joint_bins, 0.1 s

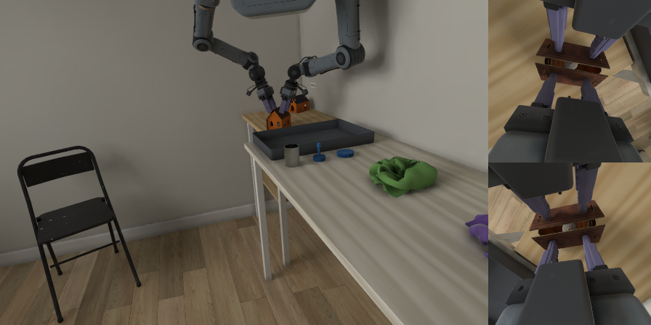R joints 3 9 -33 88 -45 -59 10, 369 6 101, 13 33 -93, 93 -36 0, 50. L joints 50 27 -90 77 -55 -10 19, 396 72 103, -13 -33 -93, -93 36 0, 50. Torso joints 654. Base. Camera -1348 -54 442, 93 17 -34, 14 -98 -10

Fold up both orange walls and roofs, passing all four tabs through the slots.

128 128 128 127 129 128 128 137 128 127 128 127 128 128 128 137 128 128 128 128
